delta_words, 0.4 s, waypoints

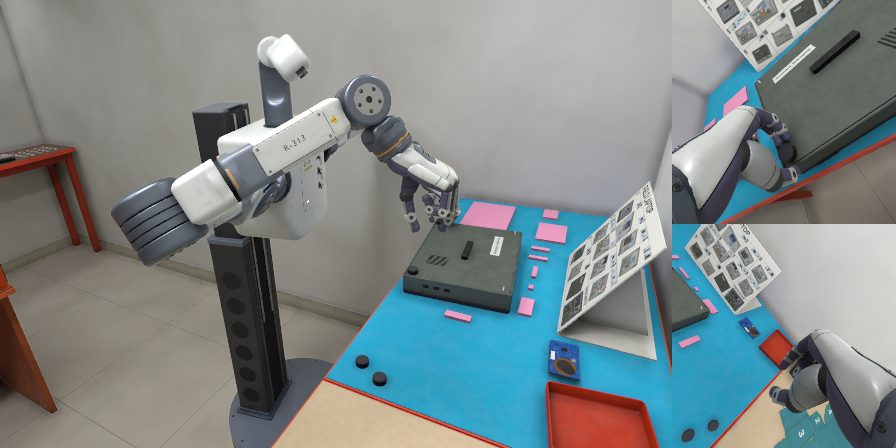R 136 292 626, 0 100 0, 99 0 -13, 15, tips 15 25 125, 15 68 125, 6 43 74, -10 41 66, -22 39 60. L 302 560 1230, 0 100 0, -88 0 47, 36, tips 15 -21 124, 24 -72 125, 7 -73 125, -10 -40 66, -21 -39 59. Base. Camera 628, -2 41 91, 100 5 0

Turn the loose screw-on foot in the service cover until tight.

R right 1 up 1 near 1t500501500i500500500m500500500r500500500l500500500 L right 3 near 1 ccw 50 close 1t500500500i500500500m500500500r500500500l500500500 B500500500
